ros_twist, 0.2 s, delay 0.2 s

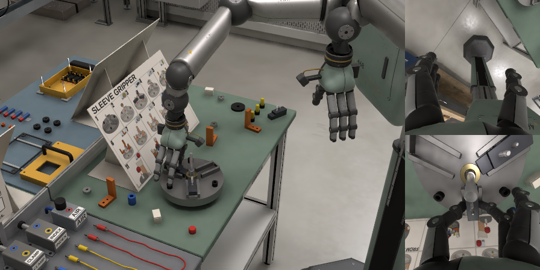R 633 -170 79, 3 2 -100, 63 77 3, 19, tips 0 -19 145, 23 78 145, 0 17 146, -23 78 145. L 310 131 400, 0 0 -100, 0 -100 0, 126, tips 0 76 145, 23 -74 147, 0 -74 147, -23 -74 147. Base. Camera 852 1096 1119, -19 -79 -59, -97 24 -1

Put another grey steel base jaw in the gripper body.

right_twist: {linear: {x: -0.001, y: 0.001, z: 0.008}, angular: {x: 0.00, y: 0.00, z: 0.00}}
right_gripper: {position: 0.022}
right_thumb: {thumb_x: 0.000, thumb_y: -0.007, thumb_z: -0.002}
right_index: {index_x: 0.000, index_y: 0.000, index_z: 0.000}
right_middle: {middle_x: 0.000, middle_y: 0.006, middle_z: 0.000}
right_ring: {ring_x: 0.000, ring_y: 0.000, ring_z: 0.000}
left_twist: {linear: {x: 0.000, y: 0.000, z: 0.000}, angular: {x: 0.00, y: 0.00, z: 0.00}}
left_gripper: {position: 0.126}
left_thumb: {thumb_x: 0.000, thumb_y: 0.000, thumb_z: 0.000}
left_index: {index_x: 0.000, index_y: 0.000, index_z: 0.000}
left_middle: {middle_x: 0.000, middle_y: 0.000, middle_z: 0.000}
left_ring: {ring_x: 0.000, ring_y: 0.000, ring_z: 0.000}
cmd_vel: {linear: {x: 0.000, y: 0.000}, angular: {z: 0.00}}
